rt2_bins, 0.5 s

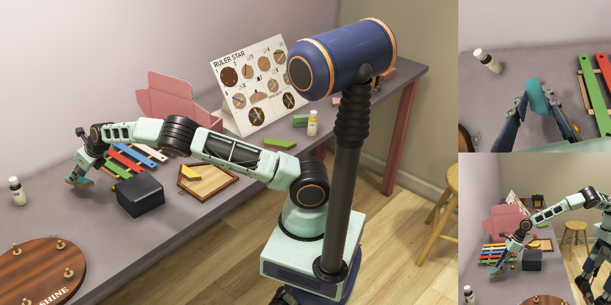R 834 23 88, 60 -3 -80, -6 -100 -1, 35. Base. Camera -213 971 1124, 35 -73 -59, -91 -42 -2

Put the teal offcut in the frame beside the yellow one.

0 73 109 182 128 128 195 255 128 128 128
